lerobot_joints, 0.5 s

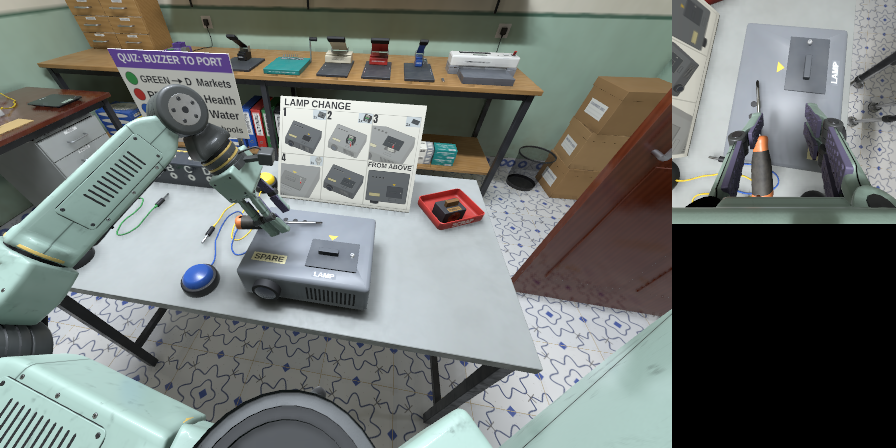R joints -51 92 68 107 58 93 58, 638 -111 167, -20 -44 -88, -87 49 -5, 52. Torso joints 609. Base. Head -27 45. Camera 229 -37 541, 63 -32 -71, -45 -89 0
{"j1.pos": -51.3, "j2.pos": 91.9, "j3.pos": 67.9, "j4.pos": 106.9, "j5.pos": 57.8, "j6.pos": 93.4, "j7.pos": 57.6, "grip.pos": 44, "t1.pos": 608.8, "forward.pos": 0.0, "left.pos": 0.0, "turn_left.pos": 0.0, "pan.pos": -26.9, "tilt.pos": 44.9}

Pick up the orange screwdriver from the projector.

{"j1.pos": -50.8, "j2.pos": 81.2, "j3.pos": 66.9, "j4.pos": 82.9, "j5.pos": 48.6, "j6.pos": 100.0, "j7.pos": 71.0, "grip.pos": 44, "t1.pos": 608.9, "forward.pos": 0.0, "left.pos": 0.0, "turn_left.pos": 0.0, "pan.pos": -26.9, "tilt.pos": 44.9}
